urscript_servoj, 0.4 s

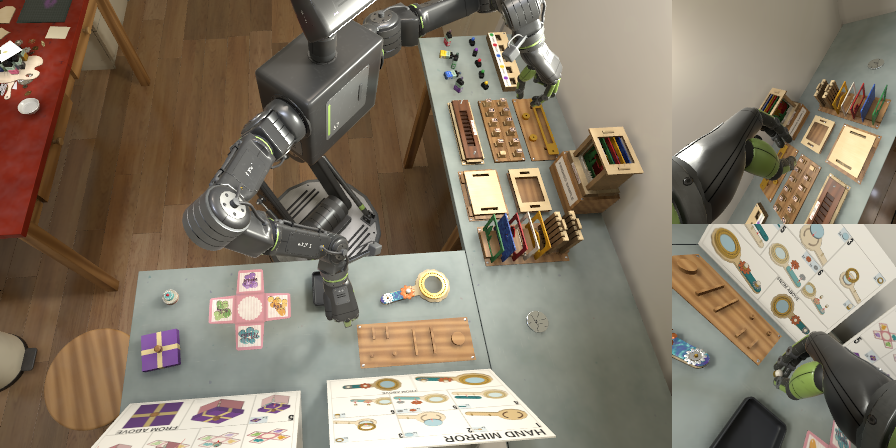R joints -39 129 6 131 43 -54 125, 401 -358 878, -1 1 -100, 82 -57 -1, 3, tips 15 36 125, 24 57 127, 6 52 125, -10 43 56, -22 42 51. L joints 103 64 -66 117 77 -102 60, 442 293 1136, 0 0 -100, -98 -22 0, 20, tips 15 -29 125, 24 -65 125, 6 -64 125, -10 -40 66, -22 -39 59. Torso joints 391. Base. Camera 540 -583 1940, -27 34 -90, 77 64 1
servoj([-0.6787, 2.2573, 0.1010, 2.2816, 0.7475, -0.9374, 2.1839]) # right
rq_move(246) # right
set_thumb([0.015, 0.036, 0.125]) # right
set_index([0.024, 0.057, 0.127]) # right
set_middle([0.006, 0.052, 0.125]) # right
set_ring([-0.010, 0.043, 0.056]) # right
set_little([-0.022, 0.042, 0.051]) # right
servoj([1.7894, 1.1150, -1.1592, 2.0462, 1.3389, -1.7850, 1.0458]) # left
rq_move(201) # left
set_thumb([0.015, -0.029, 0.125]) # left
set_index([0.024, -0.065, 0.125]) # left
set_middle([0.006, -0.064, 0.125]) # left
set_ring([-0.010, -0.040, 0.066]) # left
set_little([-0.022, -0.039, 0.059]) # left
set_torso([0.391])
set_base([0.000, 0.000, 0.0000])

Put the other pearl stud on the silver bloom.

servoj([-0.6794, 2.2552, 0.0994, 2.2782, 0.7458, -0.9340, 2.1822]) # right
rq_move(255) # right
set_thumb([0.018, 0.048, 0.121]) # right
set_index([0.022, 0.045, 0.122]) # right
set_middle([0.006, 0.053, 0.125]) # right
set_ring([-0.011, 0.043, 0.056]) # right
set_little([-0.021, 0.041, 0.051]) # right
servoj([1.7899, 1.1098, -1.1607, 2.0443, 1.3370, -1.7870, 1.0476]) # left
rq_move(202) # left
set_thumb([0.016, -0.029, 0.125]) # left
set_index([0.024, -0.065, 0.126]) # left
set_little([-0.021, -0.039, 0.059]) # left
set_base([-0.006, 0.040, 0.1572])
